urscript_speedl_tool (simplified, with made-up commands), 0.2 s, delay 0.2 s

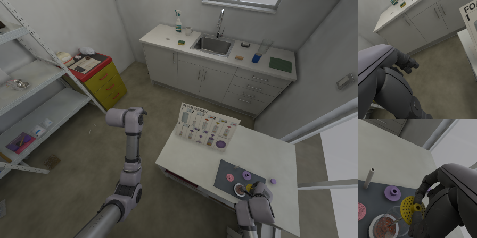R 410 775 22, 4 100 3, 83 -5 56, 4, tips 15 32 108, 22 56 109, 5 45 63, -12 43 56, -28 39 51. L -218 599 362, 0 100 0, -11 0 -99, 96, tips 15 12 123, 26 -105 124, 5 -106 125, -16 -106 122, -40 -102 103. Base. Camera 942, 0 85 53, 100 0 0

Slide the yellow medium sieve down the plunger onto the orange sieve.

right: speedl(in_tool([-0.001, -0.003, 0.017, 0.00, 0.00, 0.00]), a=5)
right: rq_move(255)
right: set_thumb([0.000, 0.000, 0.000])
right: set_index([0.000, 0.000, 0.000])
right: set_middle([0.000, 0.000, 0.000])
right: set_ring([0.000, 0.000, 0.000])
right: set_little([0.000, 0.000, 0.000])
left: speedl(in_tool([0.000, 0.000, 0.000, 0.00, 0.00, 0.00]), a=5)
left: rq_move(0)
left: set_thumb([0.000, 0.000, 0.000])
left: set_index([0.000, 0.000, 0.000])
left: set_middle([0.000, 0.000, 0.000])
left: set_ring([0.000, 0.000, 0.000])
left: set_little([0.000, 0.000, 0.000])
set_base([0.000, 0.000, 0.00])
